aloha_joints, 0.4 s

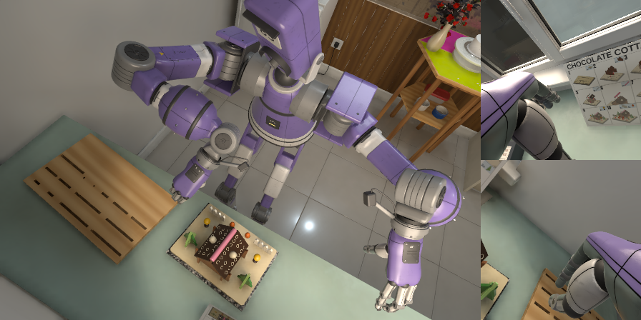R joints 135 30 -105 126 65 -97 99, 457 -88 243, 2 -24 -97, 99 -14 6, 4, tips 15 33 124, 15 61 126, 7 43 74, -10 40 66. L joints 99 69 -31 110 62 -114 50, 463 399 396, 0 0 -100, -86 -50 0, 96, tips 15 12 123, 21 -106 124, 4 -106 125, -13 -107 122. Torso joints 439. Base. Camera 802 145 1057, -55 -16 -82, -47 87 14
[1.728, 1.201, -0.547, 1.914, 1.082, -1.987, 0.874, 1.00, 0.015, 0.012, 0.123, 0.021, -0.106, 0.124, 0.004, -0.106, 0.125, -0.013, -0.107, 0.122, 2.360, 0.519, -1.832, 2.203, 1.126, -1.690, 1.729, 0.04, 0.015, 0.033, 0.124, 0.015, 0.061, 0.126, 0.007, 0.043, 0.074, -0.010, 0.040, 0.066, 0.439, 0.000, 0.000, 0.000]

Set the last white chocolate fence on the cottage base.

[1.736, 1.199, -0.547, 1.911, 1.081, -1.993, 0.871, 1.00, 0.015, 0.012, 0.123, 0.021, -0.106, 0.124, 0.004, -0.106, 0.125, -0.013, -0.107, 0.122, 2.541, 0.672, -1.714, 2.231, 1.323, -1.738, 1.549, 0.05, 0.015, 0.034, 0.124, 0.015, 0.061, 0.126, 0.007, 0.044, 0.073, -0.010, 0.040, 0.066, 0.437, 0.000, 0.000, 0.000]
